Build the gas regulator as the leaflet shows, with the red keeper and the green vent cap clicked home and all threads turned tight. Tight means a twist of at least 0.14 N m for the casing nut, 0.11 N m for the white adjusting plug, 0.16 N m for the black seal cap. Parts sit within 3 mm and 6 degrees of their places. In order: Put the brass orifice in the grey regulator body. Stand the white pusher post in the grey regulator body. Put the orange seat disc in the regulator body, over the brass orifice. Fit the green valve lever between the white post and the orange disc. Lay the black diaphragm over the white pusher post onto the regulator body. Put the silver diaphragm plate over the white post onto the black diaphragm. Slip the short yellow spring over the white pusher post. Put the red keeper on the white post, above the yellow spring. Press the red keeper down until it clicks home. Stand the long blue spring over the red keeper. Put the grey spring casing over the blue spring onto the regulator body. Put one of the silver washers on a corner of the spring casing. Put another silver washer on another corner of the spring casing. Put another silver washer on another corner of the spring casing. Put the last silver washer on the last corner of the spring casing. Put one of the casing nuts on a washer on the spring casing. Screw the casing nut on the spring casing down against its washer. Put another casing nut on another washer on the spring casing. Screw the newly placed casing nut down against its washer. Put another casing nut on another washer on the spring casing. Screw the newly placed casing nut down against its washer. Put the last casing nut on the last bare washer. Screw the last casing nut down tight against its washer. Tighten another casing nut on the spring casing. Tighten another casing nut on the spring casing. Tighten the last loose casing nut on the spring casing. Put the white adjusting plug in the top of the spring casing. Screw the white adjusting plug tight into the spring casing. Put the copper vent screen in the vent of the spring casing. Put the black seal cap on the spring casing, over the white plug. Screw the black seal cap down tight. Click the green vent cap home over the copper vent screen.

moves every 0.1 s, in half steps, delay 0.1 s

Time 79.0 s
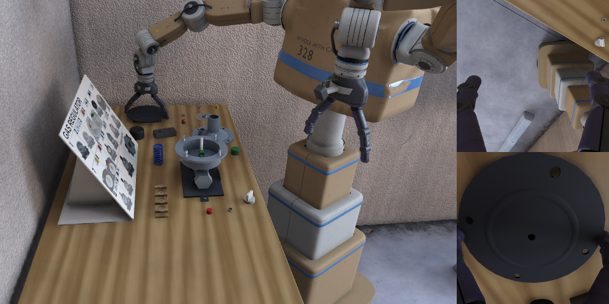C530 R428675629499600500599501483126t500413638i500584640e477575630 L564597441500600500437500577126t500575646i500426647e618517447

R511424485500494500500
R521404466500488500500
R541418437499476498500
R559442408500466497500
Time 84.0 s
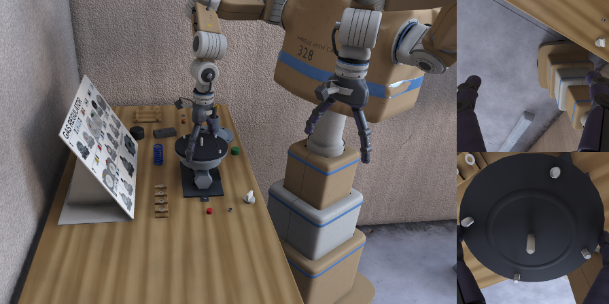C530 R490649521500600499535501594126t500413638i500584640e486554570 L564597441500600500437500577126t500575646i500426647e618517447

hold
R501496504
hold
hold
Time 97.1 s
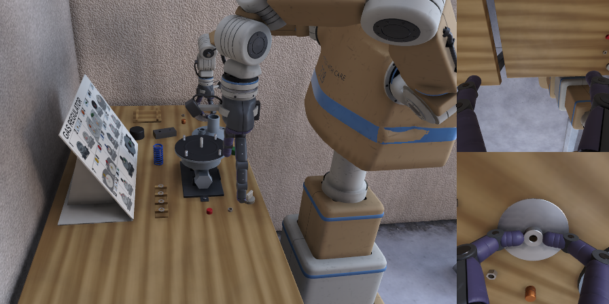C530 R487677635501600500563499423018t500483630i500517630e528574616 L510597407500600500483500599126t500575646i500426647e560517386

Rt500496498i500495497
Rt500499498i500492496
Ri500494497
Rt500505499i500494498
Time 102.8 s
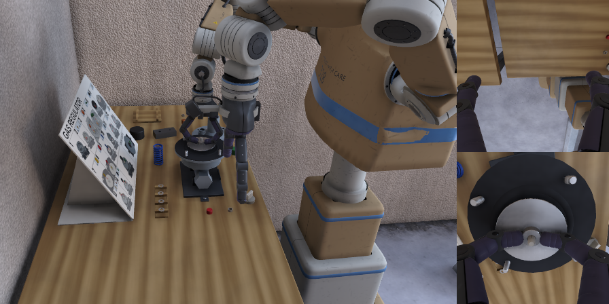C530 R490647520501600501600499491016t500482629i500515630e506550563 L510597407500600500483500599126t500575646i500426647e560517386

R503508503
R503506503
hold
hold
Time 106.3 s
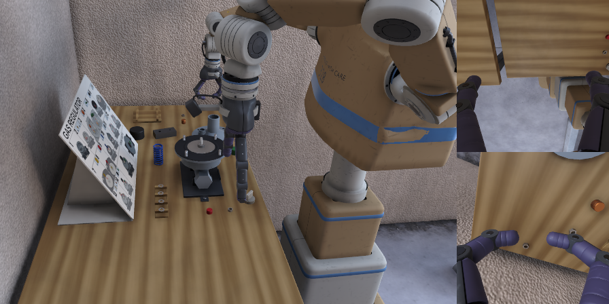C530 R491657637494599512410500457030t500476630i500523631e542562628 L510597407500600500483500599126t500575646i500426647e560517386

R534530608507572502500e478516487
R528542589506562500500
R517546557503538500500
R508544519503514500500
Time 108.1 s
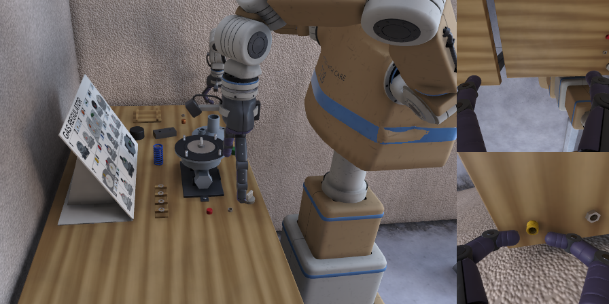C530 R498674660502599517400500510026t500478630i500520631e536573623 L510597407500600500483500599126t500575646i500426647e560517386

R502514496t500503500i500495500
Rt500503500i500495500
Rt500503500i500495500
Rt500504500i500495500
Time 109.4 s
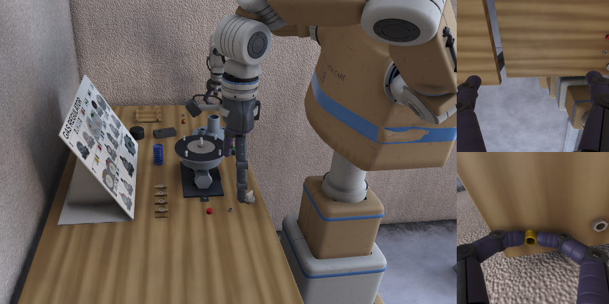C530 R498677660502599517400500510010t500484630i500511630e535576621 L510597407500600500483500599126t500575646i500426647e560517386

R500476497
R498454491500496500500
R490432467500484500500
R481422437500472500500
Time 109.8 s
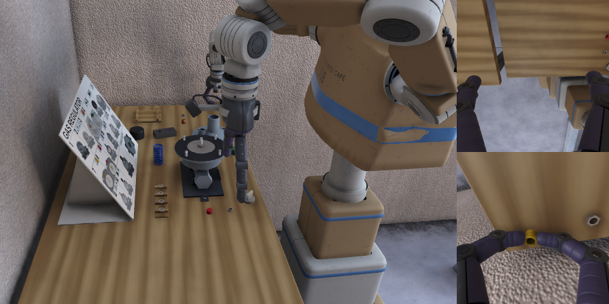C530 R498673659501599517400500508010t500484630i500511630e536573623 L510597407500600500483500599126t500575646i500426647e560517386

R474432407500456500500
R470452387500444500500
R466464377499440498500e484478493
R466466377499440498500e475478482
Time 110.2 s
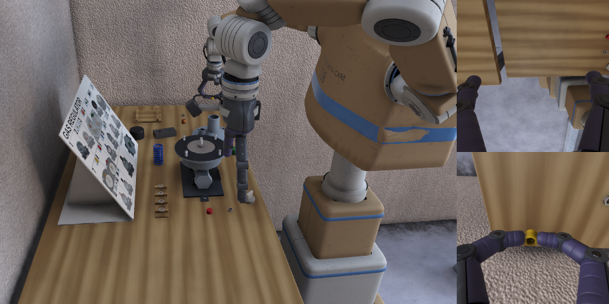C530 R492660641495598517402499478010t500484630i500511630e542564628 L510597407500600500483500599126t500575646i500426647e560517386

R468466378500442500500e468482477
R471466376500440500500e460482468
R476466373499440498500
R481464372499440498500
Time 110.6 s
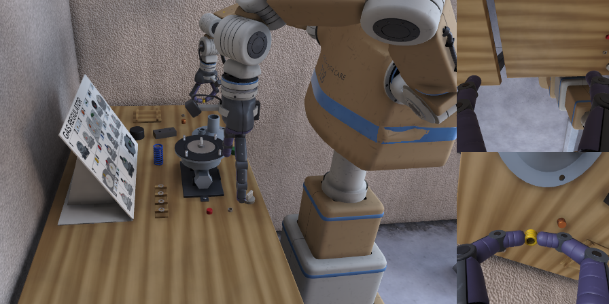C530 R484653615489598514422500438010t500484630i500511630e536559624 L510597407500600500483500599126t500575646i500426647e560517386

R488466374499440498500
R494466372499438498500
R501464371500438500500e455476449
R508464373500438500500e455476444
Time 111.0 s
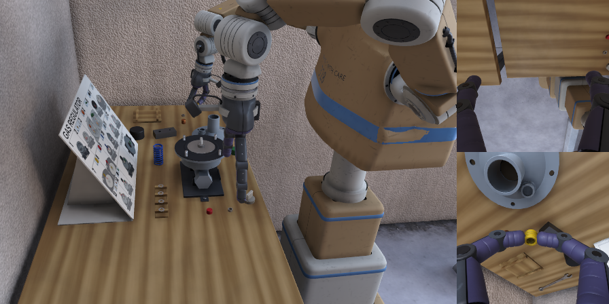C530 R480647591485599509452500412010t500484630i500511630e526556615 L510597407500600500483500599126t500575646i500426647e560517386

R513466376499440498500e458476441
R518466372497440500500e460478437
R523466373497440500500e463474432
R527466375499440498500
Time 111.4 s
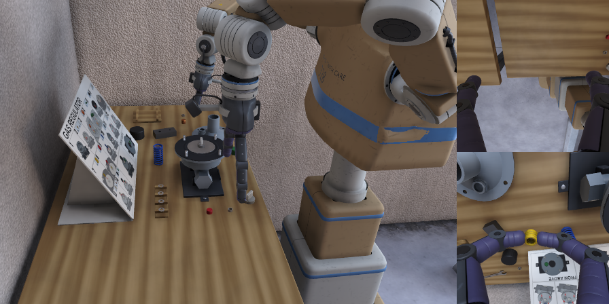C530 R482640560483599500501500400010t500484630i500511630e517550603 L510597407500600500483500599126t500575646i500426647e560517386

R527468377499442498500
R526470379500442500500
R525486387500446500500
R522508403499454498500
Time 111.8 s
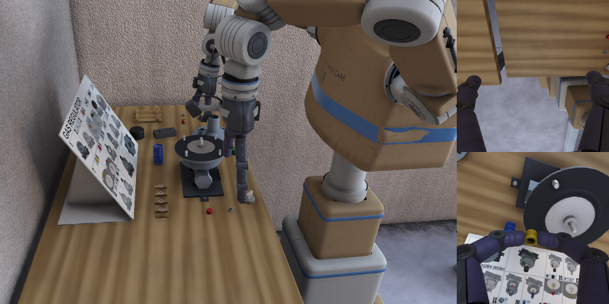C530 R487633533485599493545501411010t500484630i500511630e510545586 L510597407500600500483500599126t500575646i500426647e560517386

R515528440497472500500
R506536482498490501500
R503524500e496514495
R501508504e499504498
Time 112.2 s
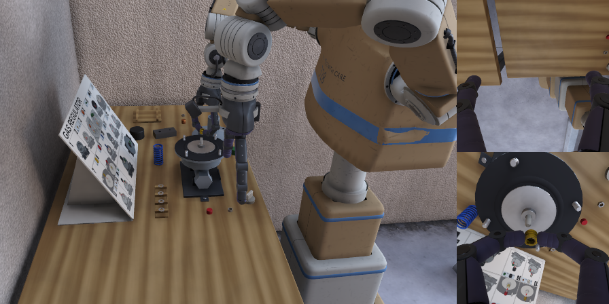C530 R490638518487599490564500423010t500484630i500511630e507548575 L510597407500600500483500599126t500575646i500426647e560517386

hold
hold
hold
hold
R503498503
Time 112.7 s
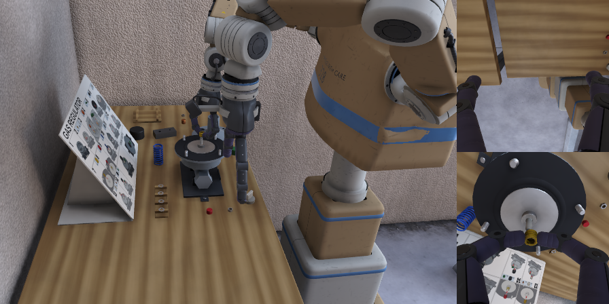C530 R490639519487599489564500423010t500484630i500511630e507549575 L510597407500600500483500599126t500575646i500426647e560517386

R504500505
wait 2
R501496502
hold
R501498502498500501500
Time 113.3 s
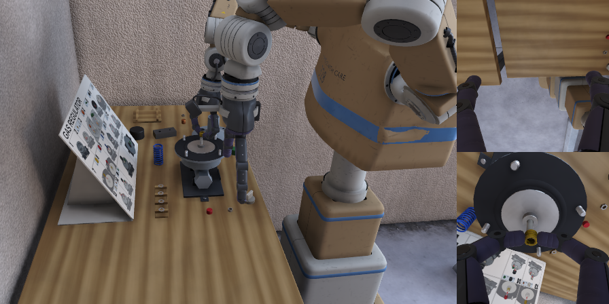C530 R490640519487599489564500423010t500484630i500511630e507549575 L510597407500600500483500599126t500575646i500426647e560517386

R500500503498500504500
R500502503498500504500
R501504502
R503508503500500503500
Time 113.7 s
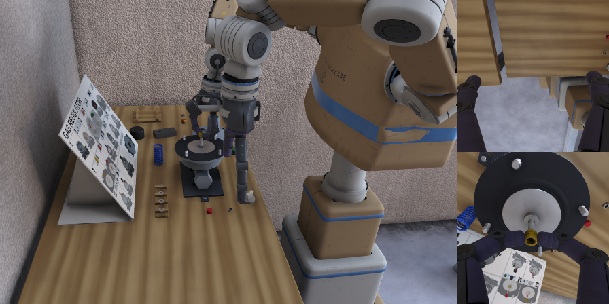C530 R490640519485598488564501423010t500484630i500511630e507549576 L510597407500600500483500599126t500575646i500426647e560517386

R501508502
R501508502
R503508500
R503510500
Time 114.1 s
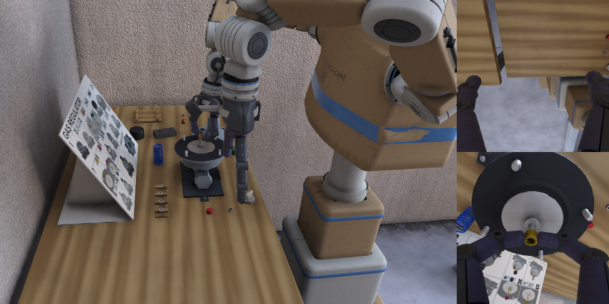C530 R489643520484598488564501423010t500484630i500511630e507551576 L510597407500600500483500599126t500575646i500426647e560517386

R503510500
R501508502
R501508502
R503508503
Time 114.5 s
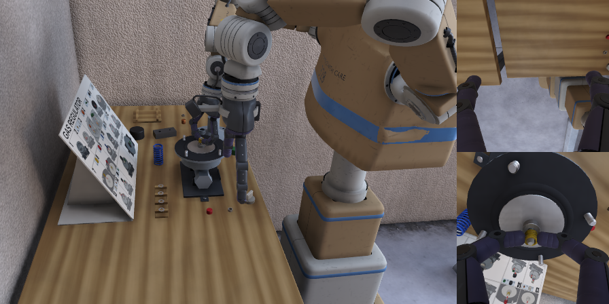C530 R489645519484598488564501423010t500484630i500511630e507553575 L510597407500600500483500599126t500575646i500426647e560517386

hold
R503500500
R503498500
hold
Ri500496499
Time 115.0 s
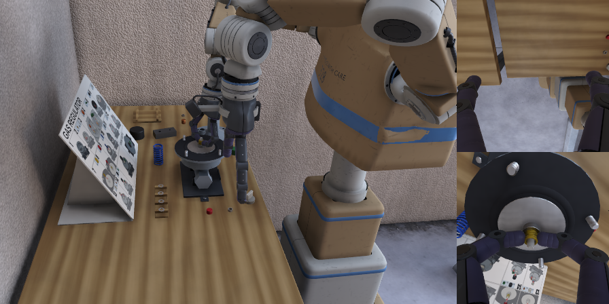C530 R490646520484598488564501423010t500484630i500511630e506554575 L510597407500600500483500599126t500575646i500426647e560517386

Rt500501500i500498500
R501496502t500499500i500501500
Rt500497500i500503500
R503492500t500495499i500505499
R503478500t500491500i500511500
R503464497t500496500i500509500
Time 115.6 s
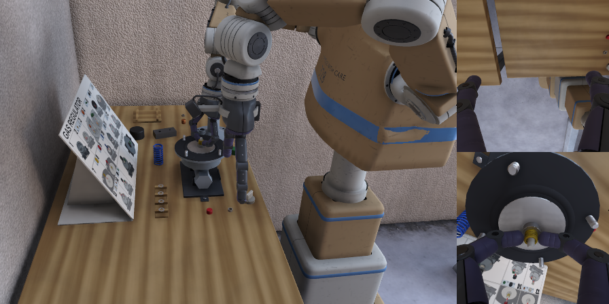C530 R490646520484598488564501423016t500481630i500514630e507553575 L510597407500600500483500599126t500575646i500426647e560517386

R506452474498498501500
R513450444495498504500i500502500e501468457
R519482421495500507500e497488432
R524524404494500508500
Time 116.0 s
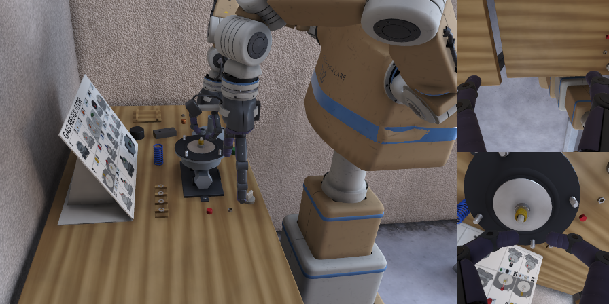C530 R490638515483598487565501424029t500477630i500522630e507548572 L510597407500600500483500599126t500575646i500426647e560517386

R525548393491500508500
R524552396491500508500
R525562403491500508500
R523572415492500506500
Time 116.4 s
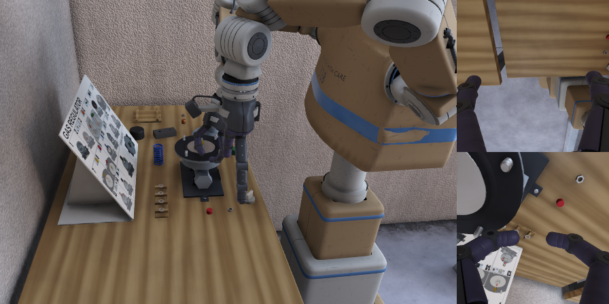C530 R494644494478596483565501424029t500477630i500523630e507555552 L510597407500600500483500599126t500575646i500426647e560517386

R516584442494500505500e519564439
R510594465
R505580488497500503500
R502554499
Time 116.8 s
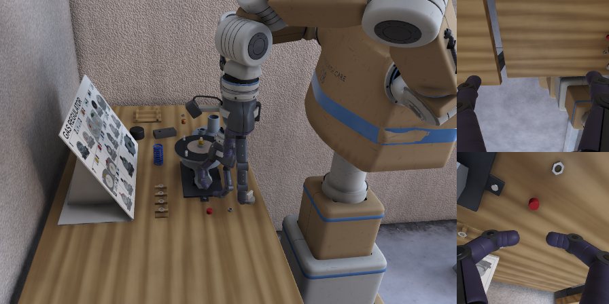C530 R498663477475595479564500423029t500477630i500523630e510569538 L510597407500600500483500599126t500575646i500426647e560517386

R501526504
R501508504
hold
hold
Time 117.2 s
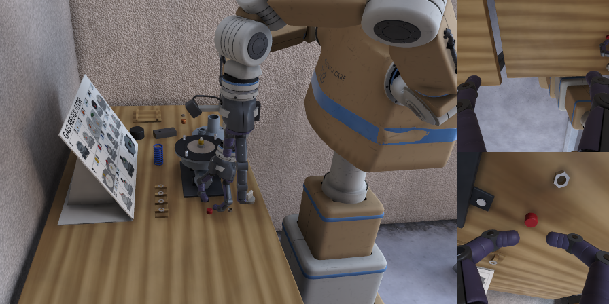C530 R498671477474594478564500423029t500477630i500523630e512574537 L510597407500600500483500599126t500575646i500426647e560517386

R500516506498502501500
R498532507
R500532506
R503522503
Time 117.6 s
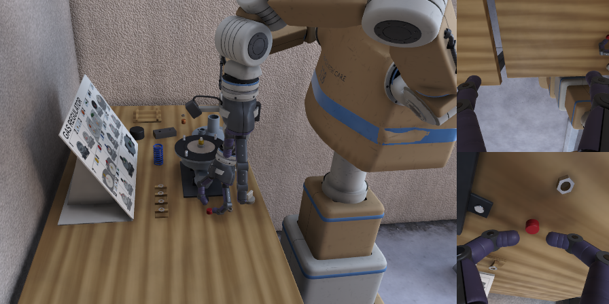C530 R498675477474594478564500423029t500477630i500523630e512577537 L510597407500600500483500599126t500575646i500426647e560517386

R501510502
hold
Rt500500501
hold
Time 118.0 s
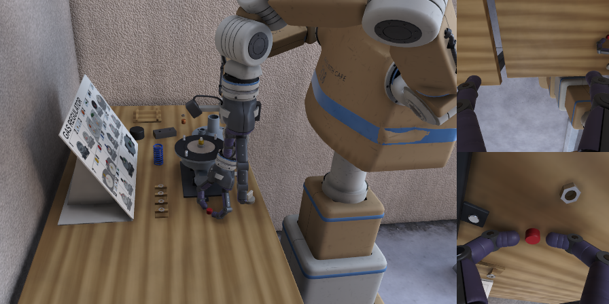C530 R498678477474594478564500423028t500477629i500522629e513579537 L510597407500600500483500599126t500575646i500426647e560517386

Rt500504501i500496501
hold
Rt500504501
Ri500496501
Rt500502501i500496501
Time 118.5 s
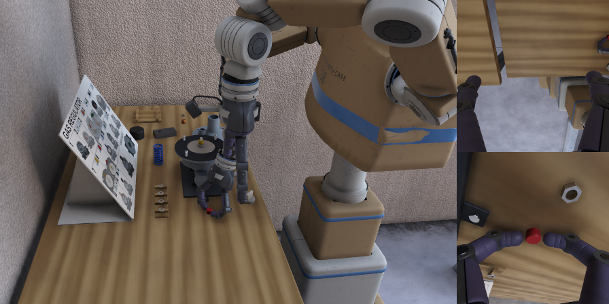C530 R498678477473594478564500423021t500481629i500519630e513579537 L510597407500600500483500599126t500575646i500426647e560517386

Rt500502501i500496501
Rt500497501i500496501
Ri500496501
Ri500496501
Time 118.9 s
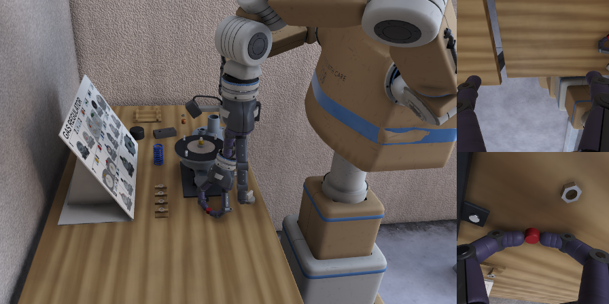C530 R498678477474594478564500423016t500482629i500514630e513579537 L510597407500600500483500599126t500575646i500426647e560517386

Rt500500501i500500501
Rt500503500i500498499
Rt500505499i500495497
Rt500505498i500493496
hold
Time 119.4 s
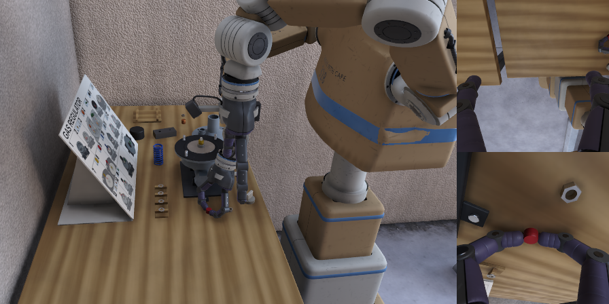C530 R498678477474594478564500423014t500482629i500513630e513579537 L510597407500600500483500599126t500575646i500426647e560517386

Rt500504499i500493497
hold
hold
R504480502
R505456503
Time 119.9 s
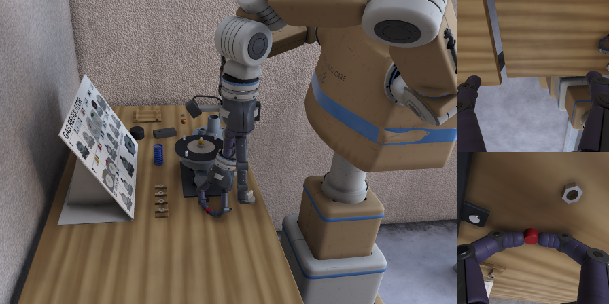C530 R497678477473594478564500423012t500483628i500512629e513579537 L510597407500600500483500599126t500575646i500426647e560517386

R504422505i500494498e485444510
R503396510500498500500t500503499i500495498e483426514
R497382531500494500500i500496498e480418538
R493386553500490500500i500495498e478416563
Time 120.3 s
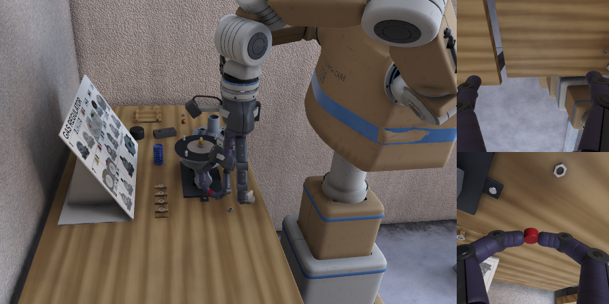C530 R498660478474594477565500424012t500483629i500512630e510569540 L510597407500600500483500599126t500575646i500426647e560517386

R485404578502486499500t500504498i500494497
R482420599502482499500i500493497
R479432612502480499500t500505498
R479446615502480499500i500492497
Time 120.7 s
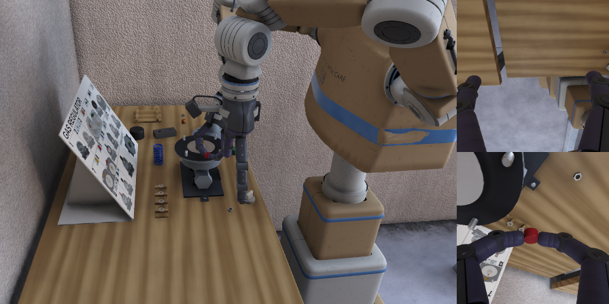C530 R495641496476594474573500431012t500483629i500512630e506553559 L510597407500600500483500599126t500575646i500426647e560517386

R479462612500480500500
R483484598500482500500t500505498i500492496e524492608
R489512562502488499500i500493496
R497532524t500503499i500496498
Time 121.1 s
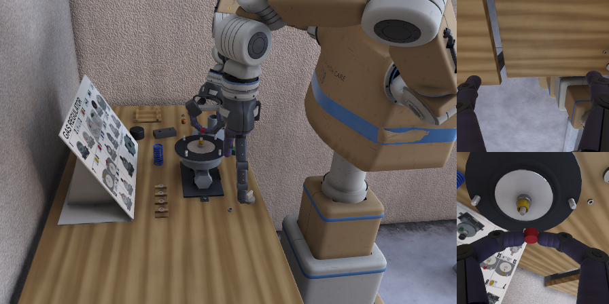C530 R490635517479594471581500442012t500483629i500512630e510548585 L510597407500600500483500599126t500575646i500426647e560517386

R501526504t500502499
hold
hold
Ri500496498
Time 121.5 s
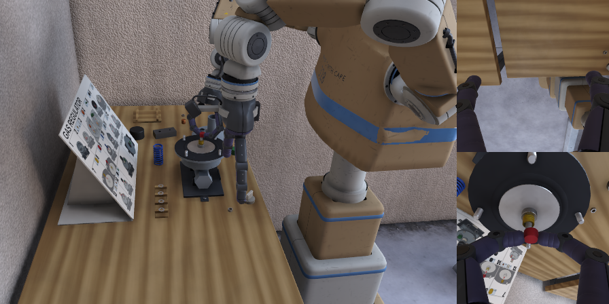C530 R490640519481594472582500443012t500483630i500512630e510551588 L510597407500600500483500599126t500575646i500426647e560517386

R501498502
R498500501
R496502501497500500500
R497506503
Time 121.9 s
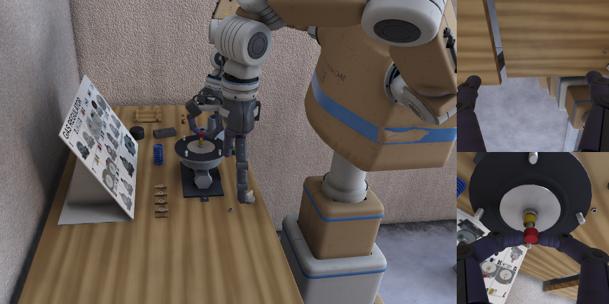C530 R490640519481594472582500443012t500483630i500512630e510551588 L510597407500600500483500599126t500575646i500426647e560517386

R501508502
R503508500
R503508500
L503498500
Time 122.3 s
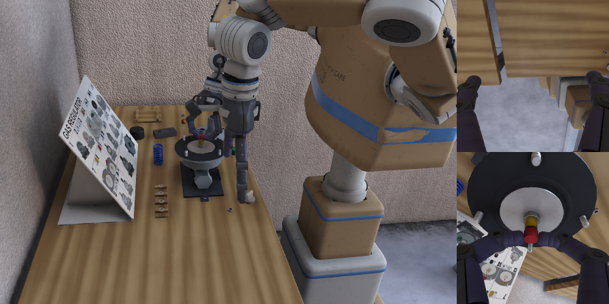C530 R489642519481594471582499443012t500483630i500512630e510553588 L510597407500600500483500599126t500575646i500426647e560517386

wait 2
Rt500502499i500497499
Rt500501500i500499500
Rt500498500i500501500
Rt500496500i500504500
hold
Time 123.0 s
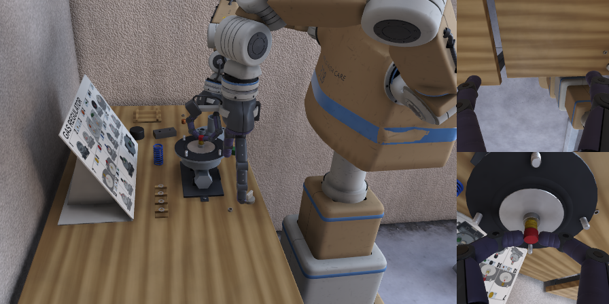C530 R489643519481594471582499443014t500482630i500513631e510554588 L510597407500600500483500599126t500575646i500426647e560517386

hold
Rt500501500i500503500
hold
R503494500502500499500
R503486500507500496500
R501480502515500490500
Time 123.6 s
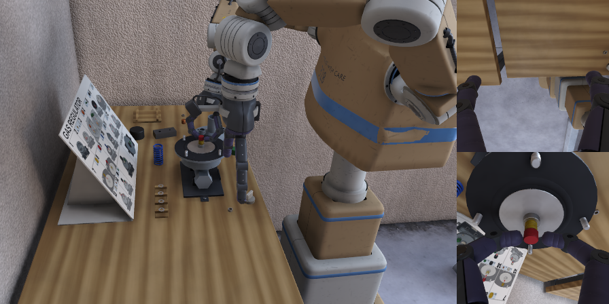C530 R489642519481594471582499443021t500480630i500518631e510553588 L510597407500600500483500599126t500575646i500426647e560517386

R498484501529498481500
R498486501537498476500
R503490500534498479500
R503492500524500485500
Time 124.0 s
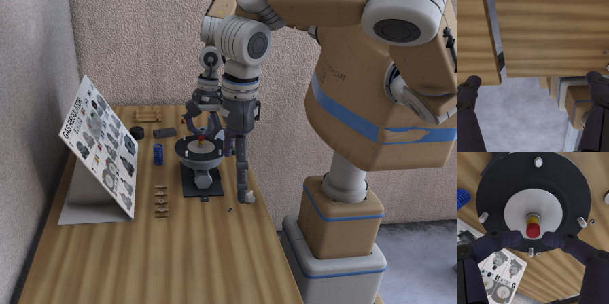C530 R489640520493599489583499444021t500480630i500518631e507548575 L510597407500600500483500599126t500575646i500426647e560517386

hold
hold
hold
hold
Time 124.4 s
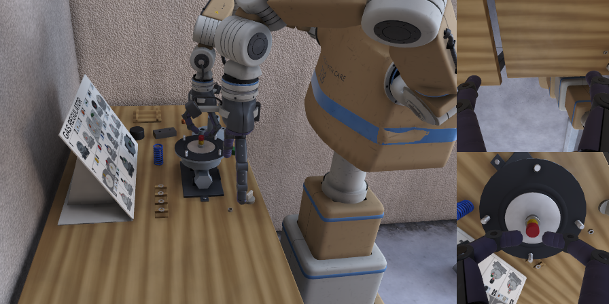C530 R489639520500600500582500443021t500480630i500518631e507546566 L510597407500600500483500599126t500575646i500426647e560517386

Rt500506500i500495500
hold
Ri500495500
Rt500503501i500495500
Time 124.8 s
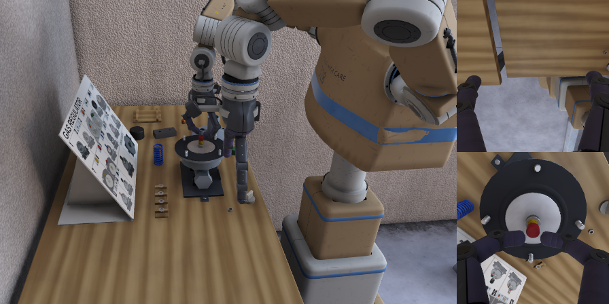C530 R489639520500600500583500444013t500485630i500515631e507546566 L510597407500600500483500599126t500575646i500426647e560517386

Ri500495500
Rt500503500i500495500
Rt500504500i500495500
Rt500504500i500495500
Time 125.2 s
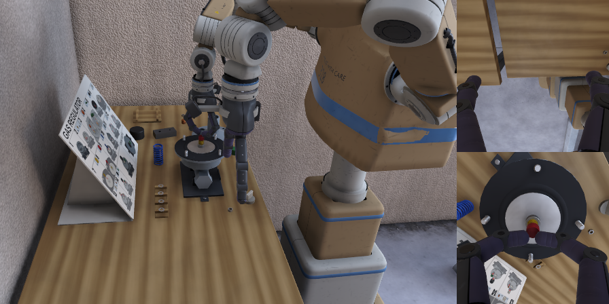C530 R489639520500600500583500444005t500488631i500509631e507546566 L510597407500600500483500599126t500575646i500426647e560517386

Rt500504500i500496500
Rt500504500
Rt500502498i500496497
R501504502t500502498i500495497
R501508502
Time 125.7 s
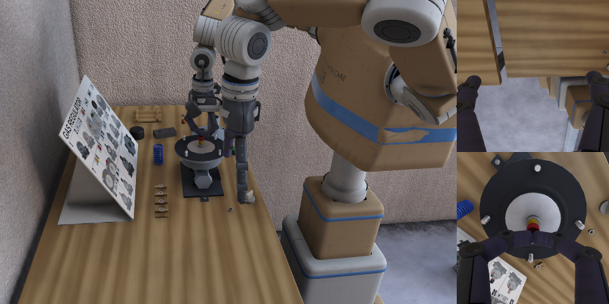C530 R489639520500600500583500444000t500492630i500506631e507546566 L510597407500600500483500599126t500575646i500426647e560517386

R503510500
R504512502i500495498
R504518502t500507496i500488493
R503522503t500512493i500483489
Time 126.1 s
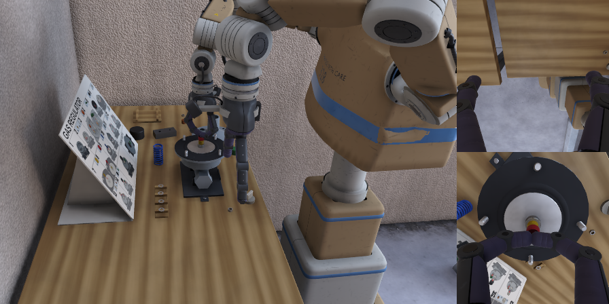C530 R489641520500600500582500443000t500492629i500505629e507548566 L510597407500600500483500599126t500575646i500426647e560517386

R503524503i500482489
R504526505
R504526505
R504522505
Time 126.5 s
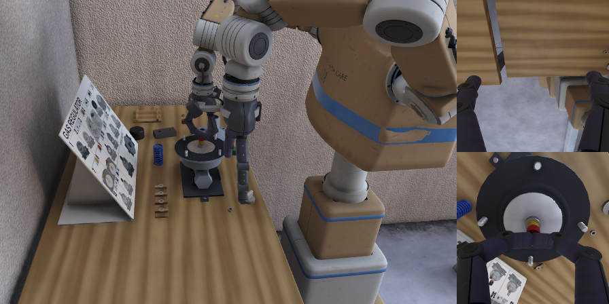C530 R489641520499600499582500443000t500493626i500504627e506548566 L510597407500600500483500599126t500575646i500426647e560517386

R504508505
R504494505
R504484505e503484495
R504480502e503482495
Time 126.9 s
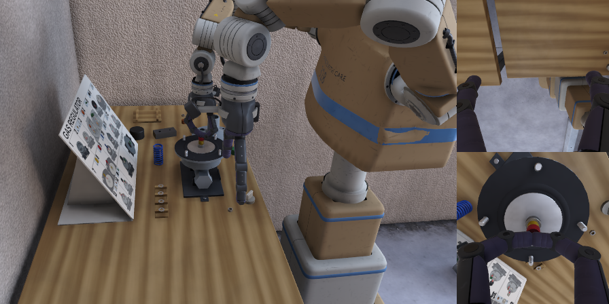C530 R489641520500600500582500443000t500493629i500504629e507548566 L510598407500600500483500599126t500575646i500426647e560518386

Rt500511493i500482488e502492496
hold
R503496503
Ri500482487
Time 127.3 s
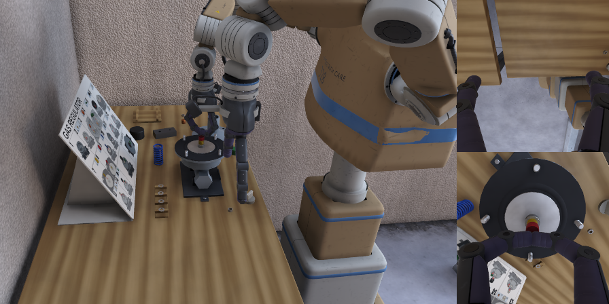C530 R489639520500600500583500444000t500493629i500504630e507545566 L510597407500600500483500599126t500575646i500426647e560517386

hold
R503496503i500483488
R503480503t500503496i500492493
R500464503t500489501i500511499
R476464515497512503500t500476501i500526501
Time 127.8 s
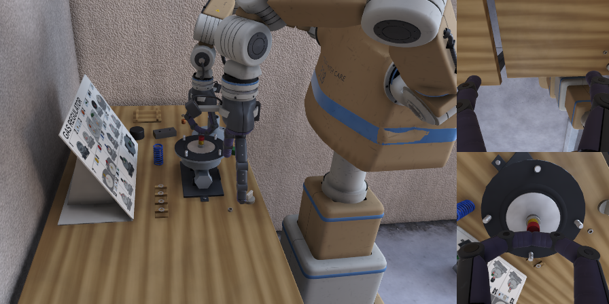C530 R489637520500600500582500443000t500493629i500504629e507544566 L510597407500600500483500599126t500575646i500426647e560517386

R446476532493524504500t500476503i500528503
R424508546491534508500t500485501i500519502
R411538552491540511500
R407556555491542511500t500499500i500502500
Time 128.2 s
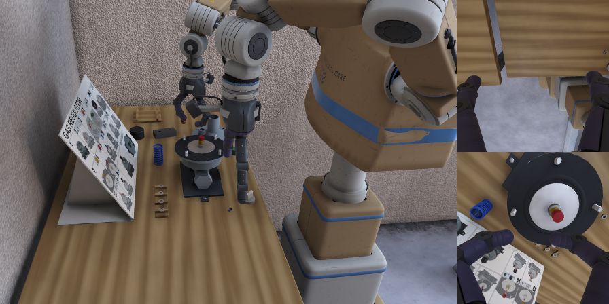C530 R479633526497600496573499431043t500469631i500529631e508544572 L510597407500600500483500599126t500575646i500426647e560517386

R409560553492542512500t500501500
R419564547495536512500t500502499
R433568538496530511500
R460560524496520508500
